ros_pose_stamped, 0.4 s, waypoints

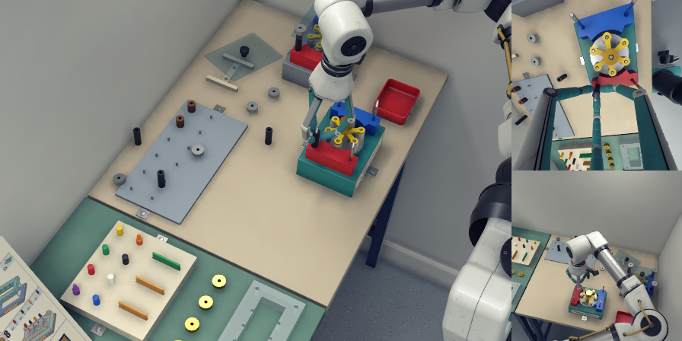R 472 -237 117, 8 2 -100, -77 63 -5, 15, tips 0 -14 199, 12 7 199, -12 7 199. Base. Camera 48 793 1439, 29 -53 -80, -85 -52 4
pose: {position: {x: 0.4717, y: -0.2368, z: 0.1166}, orientation: {x: -0.428, y: 0.903, z: -0.007, w: 0.043}}
gripper: {position: 0.0147}
thumb: {thumb_x: 0.0000, thumb_y: -0.0141, thumb_z: 0.1989}
index: {index_x: 0.0116, index_y: 0.0068, index_z: 0.1991}
middle: {middle_x: -0.0119, middle_y: 0.0069, middle_z: 0.1993}
base: {forward: 0.0000, left: 0.0000, turn_left: 0.000}

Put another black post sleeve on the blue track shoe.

pose: {position: {x: 0.4717, y: -0.2368, z: 0.1170}, orientation: {x: -0.428, y: 0.902, z: -0.007, w: 0.044}}
gripper: {position: 0.0230}
thumb: {thumb_x: 0.0000, thumb_y: -0.0171, thumb_z: 0.1989}
index: {index_x: 0.0157, index_y: 0.0095, index_z: 0.1991}
middle: {middle_x: -0.0153, middle_y: 0.0091, middle_z: 0.1993}
base: {forward: 0.0001, left: 0.0001, turn_left: 0.000}
